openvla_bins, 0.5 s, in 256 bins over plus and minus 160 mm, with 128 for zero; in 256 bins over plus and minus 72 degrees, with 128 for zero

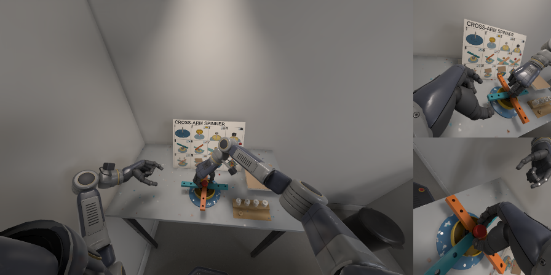R -7 225 683, 1 76 65, -94 22 -25, 35, tips 15 22 124, 23 72 125, 7 72 125, -10 40 66, -21 39 60. L -214 166 600, 80 48 35, -7 65 -75, 41, tips 15 -8 125, 15 -85 126, 6 -43 74, -10 -41 66, -21 -39 60. Base. Camera 710, 0 -76 -65

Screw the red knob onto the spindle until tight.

128 128 128 127 94 99 79 128 130 128 128 122 128 128 129 128 128 128 128 128 128 128 128 128 128 128 128 128 108 128 128 128 128 128 128 128 128 128 128 128 128 128 128 128 128 128 128
